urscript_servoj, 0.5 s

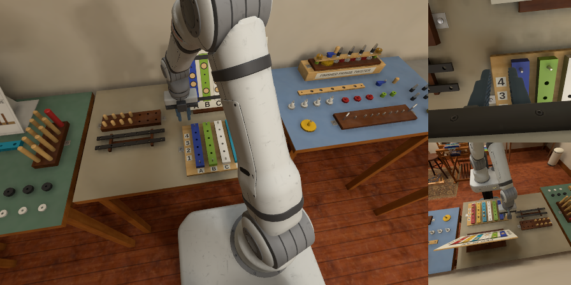R joints -19 30 111 0 38 20, 528 165 65, 1 0 -100, -1 -100 0, 24. Torso joints 468. Base. Camera -7 138 675, 55 -9 -83, -16 -99 0
servoj([-0.3390, 0.5277, 1.9373, -0.0014, 0.6713, 0.3473])
rq_move(200)
set_torso([0.468])
set_base([0.000, 0.000, 0.0000])

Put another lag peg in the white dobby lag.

servoj([-0.5256, 0.6845, 1.6364, 0.0035, 0.8116, 0.5305])
